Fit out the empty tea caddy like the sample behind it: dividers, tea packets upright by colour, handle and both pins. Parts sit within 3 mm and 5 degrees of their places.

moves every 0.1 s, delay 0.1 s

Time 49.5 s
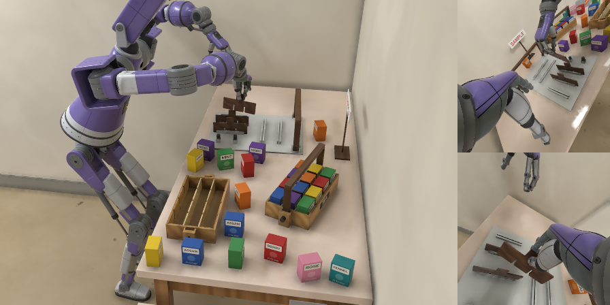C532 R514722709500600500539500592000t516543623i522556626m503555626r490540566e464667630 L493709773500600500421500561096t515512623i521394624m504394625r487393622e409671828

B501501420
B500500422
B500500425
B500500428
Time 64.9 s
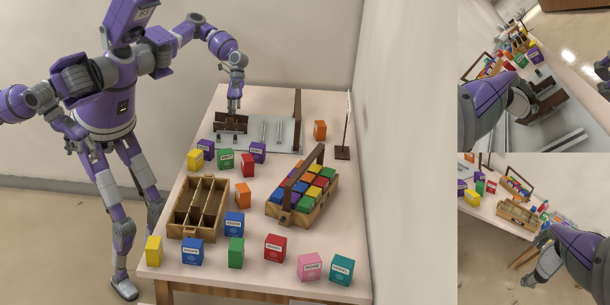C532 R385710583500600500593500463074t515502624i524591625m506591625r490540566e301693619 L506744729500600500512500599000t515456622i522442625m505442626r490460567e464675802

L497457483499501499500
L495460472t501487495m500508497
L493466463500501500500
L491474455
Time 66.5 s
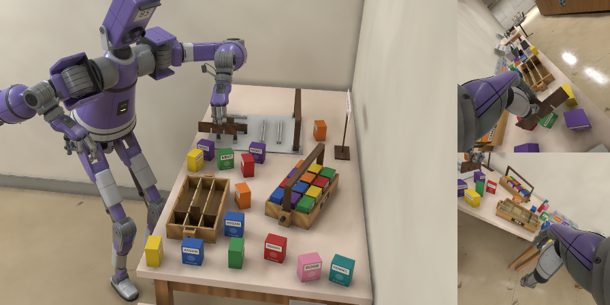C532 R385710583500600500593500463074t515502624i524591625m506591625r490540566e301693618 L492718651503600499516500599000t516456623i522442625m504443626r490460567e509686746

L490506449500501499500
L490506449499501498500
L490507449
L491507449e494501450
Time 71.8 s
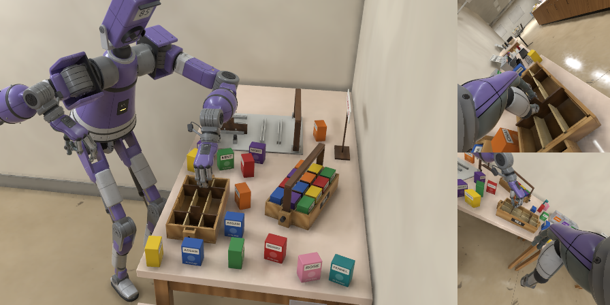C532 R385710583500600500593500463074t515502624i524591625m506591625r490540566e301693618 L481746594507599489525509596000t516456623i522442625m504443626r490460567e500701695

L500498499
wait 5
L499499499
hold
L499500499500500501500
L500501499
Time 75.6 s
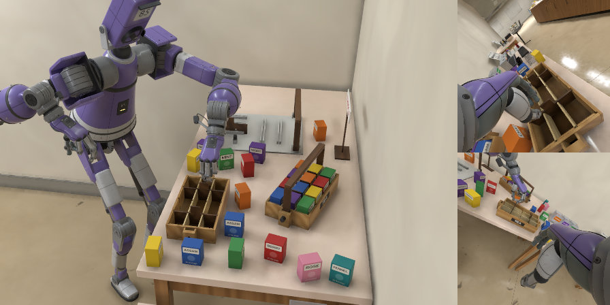C532 R385710583500600500593500463074t515502624i524591625m506591625r490540566e301693618 L488739594503600495525504597015t515468624i524438625m506438626r490460567e500697693

L515512501504500503500
L505516501
L500512501
hold
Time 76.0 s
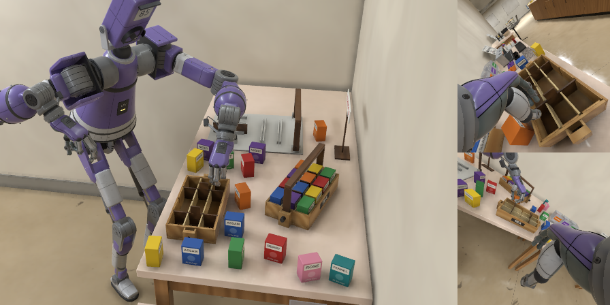C532 R385710583500600500593500463074t515502624i524591625m506591625r490540566e301693618 L493744595500600500525500597015t515468624i524438625m506438626r490460567e498698691

hold
hold
L501501500
L501503500
L500505500
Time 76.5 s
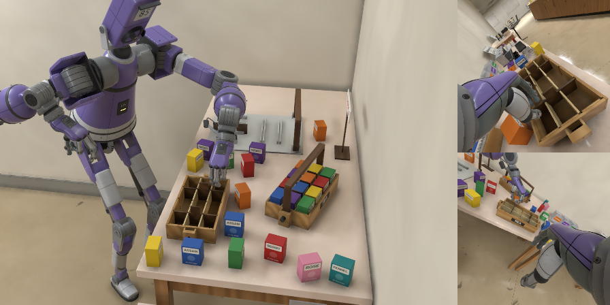C532 R385710583500600500593500463074t515502624i524591625m506591625r490540566e301693618 L493744595500600500525500597015t515468624i524438625m506438626r490460567e498699691

L500505499
L500505499
L500505500
L500505500
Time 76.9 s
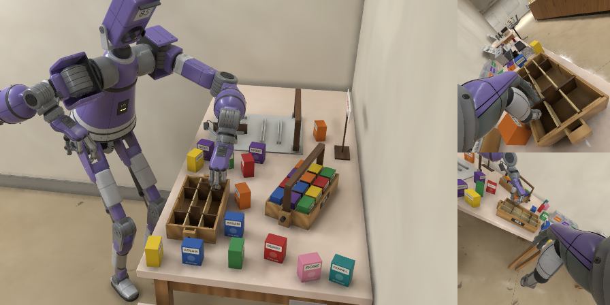C532 R385710583500600500593500463074t515502624i524591625m506591625r490540566e301693618 L493747595500600500525500597015t515468624i524438625m506438626r490460567e498700691

L501505500
L500504500
hold
hold
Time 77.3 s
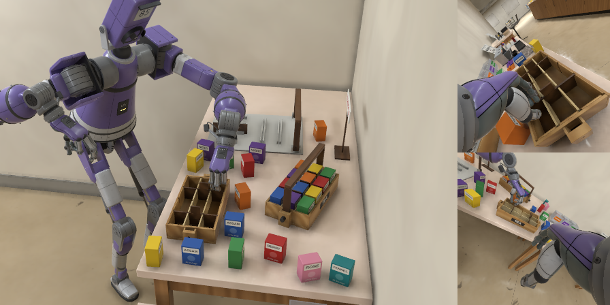C532 R385710583500600500593500463074t515502624i524591625m506591625r490540566e301693618 L493748594500600500525500597015t515468624i524438625m506438625r490460567e498701691

Lm501500500
hold
Lm501499500
L500499500t500503500i500497500m500496500
L500490501t500508500i500492500m500489500
L501481505t500511500i500489500m500487500e506487504
L502478518500499500500m500492500
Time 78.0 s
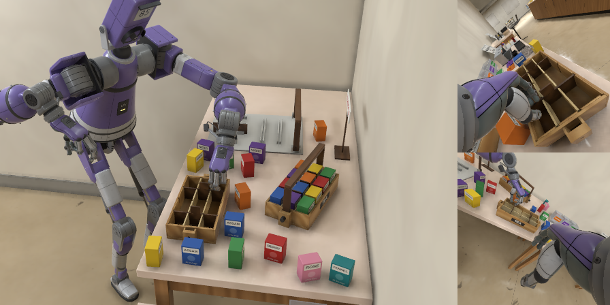C532 R385710583500600500593500463074t515502624i524591625m506591625r490540566e301693618 L493746595500600500525500597025t515473624i524433625m507432625r490460567e499698692

L503482533
L505487545500499500500
L506490551501498500500
L506493553
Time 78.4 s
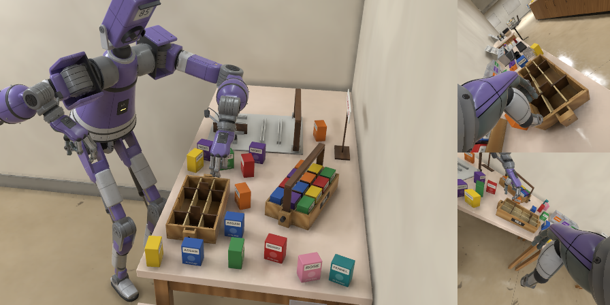C532 R385710583500600500593500463074t515502624i524591625m506591625r490540566e301693619 L494739607501600499523500597038t515479624i524427625m507426625r490460567e505696704

L506495555501498501500
L505496556
L505496556500499501500e503493556
L506497556500499500500e499490557
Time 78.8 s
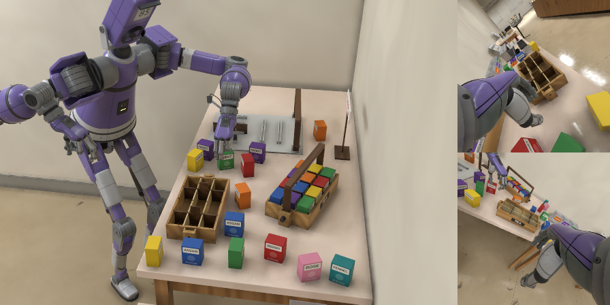C532 R385710583500600500593500463074t515502624i524591625m506591625r490540566e301693619 L496736630501600500520500598038t515479624i524427625m507426625r490460567e509696727

L506498556501498500500
L506498555501498501500
L506498555
L506499555501499501500
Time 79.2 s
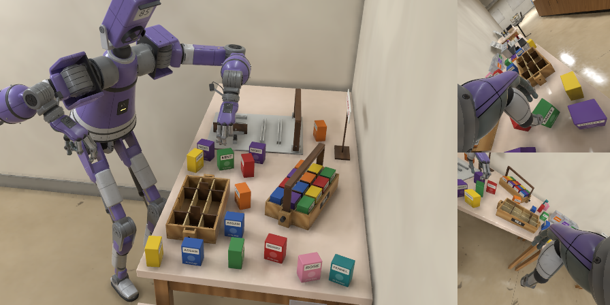C532 R385710583500600500593500463074t515502624i524591625m506591625r490540566e301693619 L499735654501600500518500598038t515479624i524427625m507426625r490460567e507692752

L506499555501498500500
L506499555
L506500556501498501500
L506501554
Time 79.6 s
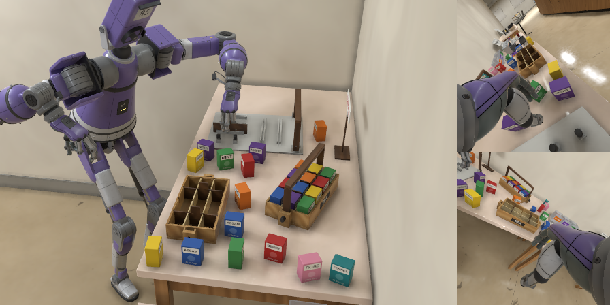C532 R385710583500600500593500463074t515502624i524591625m506591625r490540566e301693619 L501734678501600500516500599038t515479624i524427625m507426625r490460567e497685775

L506502554500499500500
L505505553500498500500e460482535
L505509547e467488524
L504513533
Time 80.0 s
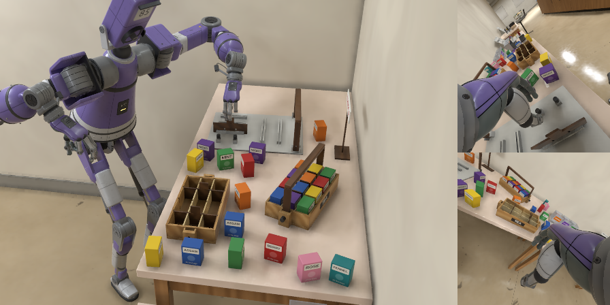C532 R385710583500600500593500463074t515502624i524591625m506591625r490540566e301693619 L503736702501600500513500599038t515479624i524427625m507426625r490460567e480675792

L502515518501499501500
L501509507
L501503502
hold
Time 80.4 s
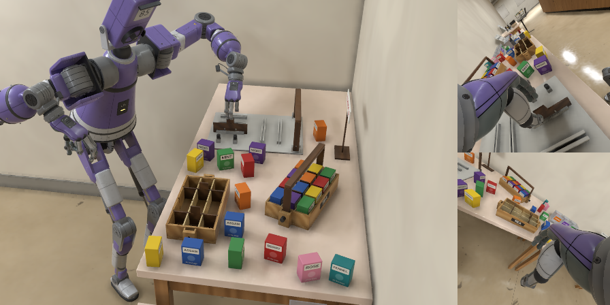C532 R385710583500600500593500463074t515502624i524591625m506591625r490540566e301693618 L504741711500600500512500599038t515479624i524427625m507426625r490460567e474673796

hold
L500507500t500496500i500502500m500503500
L500515500t500490500i500508500m500508500
L500517500500500499500t500489500i500511500m500512500
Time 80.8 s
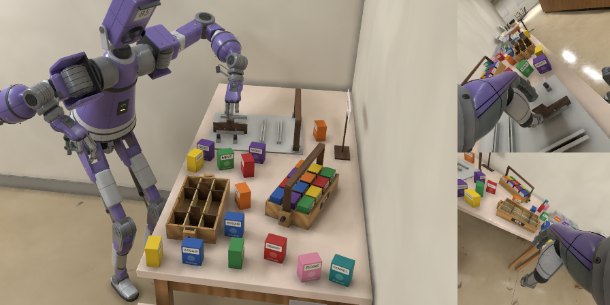C532 R385710583500600500593500463074t515502624i524591625m506591625r490540566e301693618 L504743711500600500512500599035t515478624i524428625m507428625r490460567e475673796

L499514500t501491498i499504499m499504499r500500499
L499509500t500499500i500501500m500501500
Lt500499500i500501500m500501500
Lt501488497i499508499m500509498r500500499
